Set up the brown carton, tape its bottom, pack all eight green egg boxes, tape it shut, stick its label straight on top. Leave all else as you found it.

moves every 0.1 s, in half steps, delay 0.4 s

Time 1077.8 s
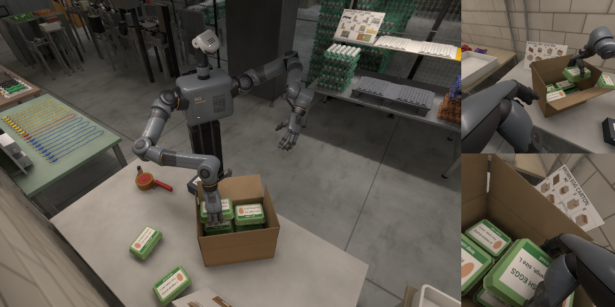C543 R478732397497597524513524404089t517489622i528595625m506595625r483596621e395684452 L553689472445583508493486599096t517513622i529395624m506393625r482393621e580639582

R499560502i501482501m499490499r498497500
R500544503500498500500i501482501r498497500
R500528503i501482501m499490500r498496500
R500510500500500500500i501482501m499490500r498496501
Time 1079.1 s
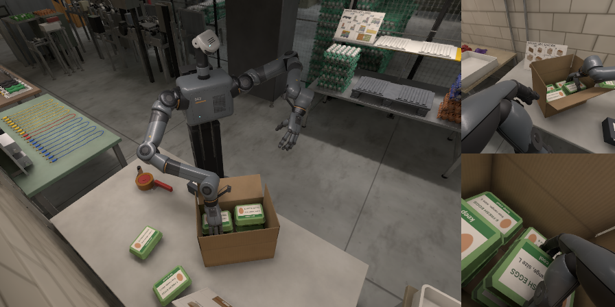C543 R477760400496597524514525404096t517485621i528598625m506598624r483599621e395694456 L553689472445583508493486599096t517513622i529395624m506393625r482393621e580639582

Rt500500499
Rt500503501
hold
R498490496507500500500t500502501
R494474491519500502500
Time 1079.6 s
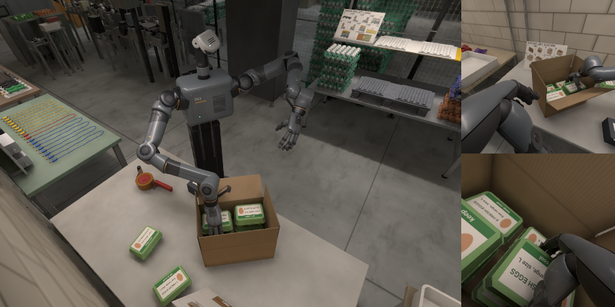C543 R477760400496597525514525404096t517480618i529609622m506610623r482609620e395694456 L553689472445583508493486599096t517513622i529395624m506393625r482393621e580639582

R494462485525500504500
R494460485528500503500
R497468490523500503500
hold
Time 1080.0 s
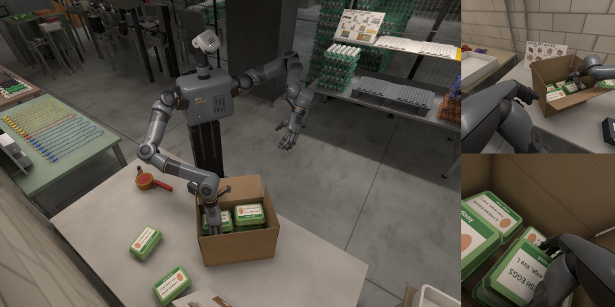C543 R476758399496596528514529405096t517483620i529610621m506611622r482610619e396694456 L553688472445583508493486599096t517513622i529395624m506393625r482393621e580639582

R500496503t500505502i499495502m500495502r501494502
R497502510t500510504i499489503m500489502r501489502
R495504516t500510503i499489503m500489502r501489501
R496504519t500509502m500494501r500495500
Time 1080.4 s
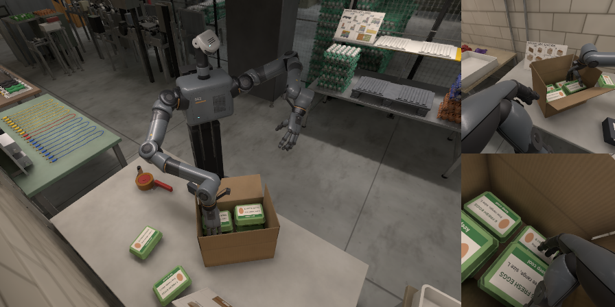C543 R475751398494589545513545412096t517484620i529610621m506611622r482610619e401689452 L553689472445583508493486599096t517513622i529395624m506393625r482393621e580639582

R498504519m500495500r500496500
R499506522m500501500
R498506516t499502500i500497501m500501500r500495500
Rt500506501i500495501m500499500
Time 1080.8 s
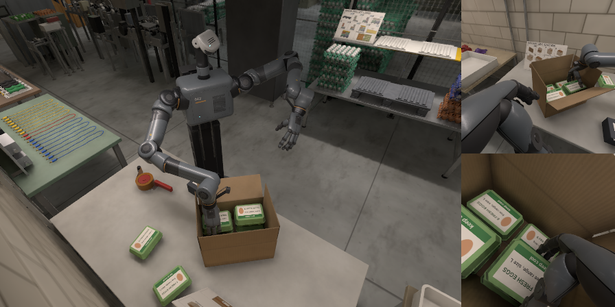C543 R475751400494589544513545412091t517493623i529600624m506601624r483599621e400689453 L553689472445583508493486599096t517513622i529395624m506393625r482393621e580639582

R500488497t500506501
R501464486t500505501e503478490
R504442475t500503500i500495500m500498500r500499500
R503436472t500504500i500497500m500498500r500501500
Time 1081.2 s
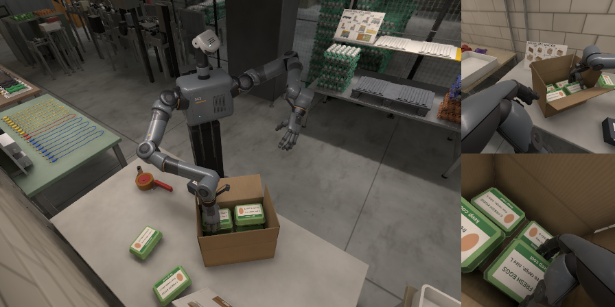C543 R474752403494590544513544411085t517498624i528599625m506600625r483595621e397690454 L553688472445583508493486599096t517513622i529395624m506393625r482393621e580639582

R515430474497500498500t500499500i500501500m500501500r500503500
R533416477486500495500t499487498i501512497m500510498r499513498
R547408481480502493500t499474493i502521492m500516495r498519495
R550406483479502491500t500477493i502520492m500519493r498517495
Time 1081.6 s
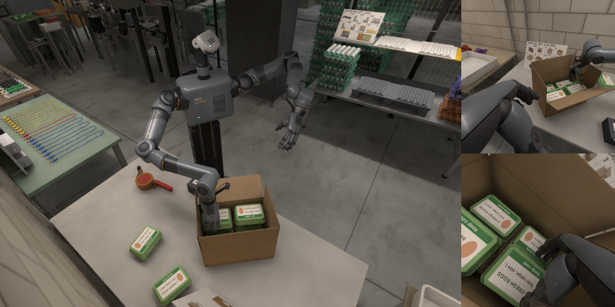C543 R475743399494589545513545412075t517503625i528593625m506598624r483594621e398687452 L553689472445583508493486599096t517513622i529395624m506393625r482393621e580639582

R540426487483502492500t500482492i502515493m500514494r499513495
R518466493t500491496r499508496
Rt500495498
R498502499
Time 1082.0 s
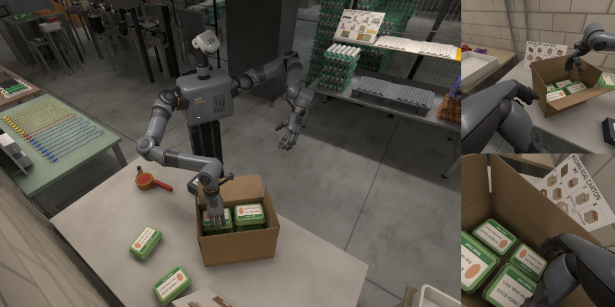C543 R482726394498594535513535407096t516487621i529608620m506609621r482609618e402681449 L553688472445583508493486599096t517513622i529395624m506393625r482393621e580639582

hold
hold
hold
R502502501
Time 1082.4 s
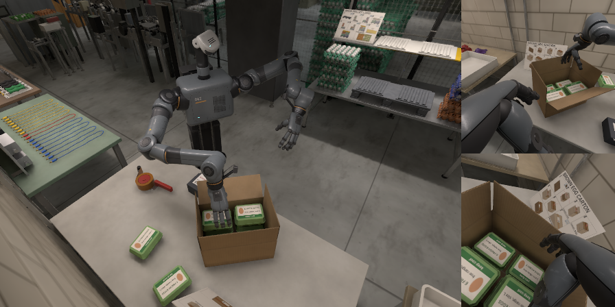C543 R486719393501595530514530405096t516474616i530619615m506620617r481619613e404678448 L553689472445583508493486599096t517513622i529395624m506393625r482393621e580639582

R501502498
hold
hold
hold
